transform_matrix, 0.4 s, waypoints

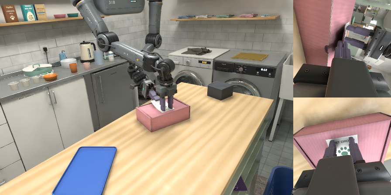R 518 -2 88, -1 0 -100, 1 -100 0, 34. L 424 -4 96, 94 0 -34, 34 0 94, 0. Base. Camera 1306 -519 559, -81 42 -40, 48 88 -6
right matrix: 1.000 0.009 -0.006 0.518 0.009 -1.000 0.001 -0.002 -0.006 -0.001 -1.000 0.088; gripper: 0.034
left matrix: -0.002 0.338 0.941 0.424 1.000 0.001 0.002 -0.004 -0.001 0.941 -0.338 0.096; gripper: 0.000
base: 0.000 0.000 0.000

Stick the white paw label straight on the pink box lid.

right matrix: 1.000 0.020 -0.006 0.518 0.020 -1.000 0.005 -0.004 -0.005 -0.005 -1.000 0.087
left matrix: -0.011 0.340 0.940 0.424 1.000 0.005 0.010 -0.004 -0.001 0.940 -0.340 0.095; gripper: 0.014
